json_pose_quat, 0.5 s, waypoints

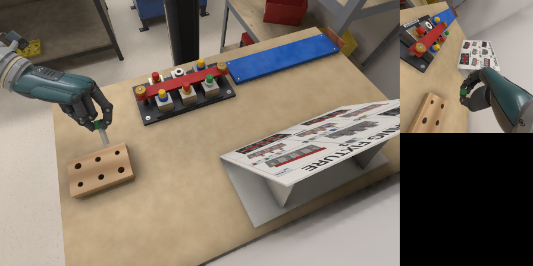R 479 -376 1015, 43 8 -90, 15 98 16, 12, tips 14 33 124, 25 60 126, 7 59 125, -10 43 56, -22 42 51. Base. Camera 757 -259 1386, -43 17 -89, 37 93 0
{"arm": {"position": [0.479, -0.376, 1.015], "rotation": [0.217, 0.090, 0.970, 0.064], "gripper": 0.012, "thumb": [0.014, 0.033, 0.124], "index": [0.025, 0.060, 0.126], "middle": [0.007, 0.059, 0.125], "ring": [-0.010, 0.043, 0.056], "little": [-0.022, 0.042, 0.051]}, "base": [0.000, 0.000, 0.000]}

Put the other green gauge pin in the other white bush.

{"arm": {"position": [0.421, -0.295, 1.015], "rotation": [-0.012, 0.093, 0.994, 0.061], "gripper": 0.000, "thumb": [0.017, 0.049, 0.120], "index": [0.022, 0.049, 0.122], "middle": [0.006, 0.054, 0.123]}}
